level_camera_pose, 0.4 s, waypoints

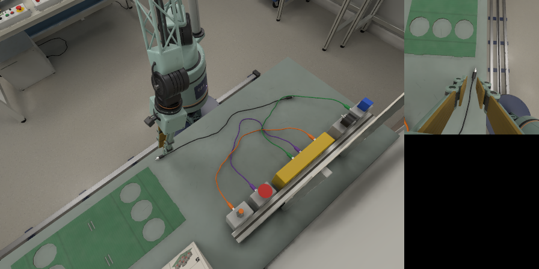R -221 864 412, -25 95 -17, -55 1 84, 27. Base. Camera 953, -7 88 47, 100 8 0
R445716353475595483445501584027 B500500500

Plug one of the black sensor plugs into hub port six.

R439718351471594485455500589027
